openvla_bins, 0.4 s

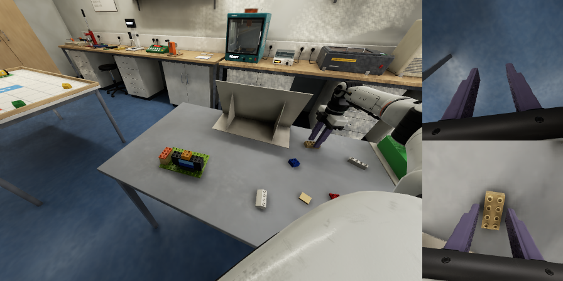R 511 5 697, 0 75 66, -11 66 -75, 45. L -590 283 244, 0 75 66, -62 52 -59, 45. Base. Head -30 41. Camera 496, 0 -75 -66

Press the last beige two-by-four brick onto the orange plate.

127 128 128 128 128 128 10 128 128 128 128 128 128 89 128 128 128 128 128
